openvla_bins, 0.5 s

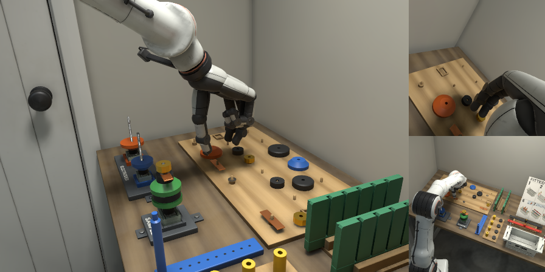R 36 10 762, 4 92 39, 74 -29 61, 59, tips 21 26 177, 34 107 178, 9 107 178, -14 57 94, -31 55 85. Camera 1228, -5 -92 -38

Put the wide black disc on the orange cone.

210 115 148 130 166 144 111 128 128 128 128 128 128 128 128 128 128 128 128 128 128 128
